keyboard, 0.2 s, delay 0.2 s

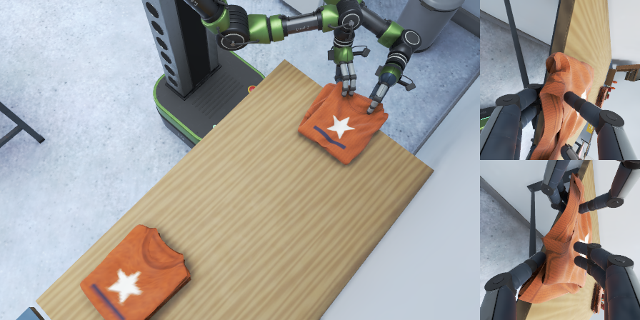R 342 1074 637, 11 53 -84, 7 -85 -52, 40, tips 0 -29 146, 12 28 147, -12 28 146. L 420 1079 573, -41 57 -71, -29 -82 -50, 13, tips 0 14 144, 12 -16 145, -12 -17 146. Base. Camera 1102, 0 94 35, 100 -1 0

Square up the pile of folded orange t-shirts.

R> a1 r2 s1 L> a1 r1 s2 z3 middle 0 -1 1
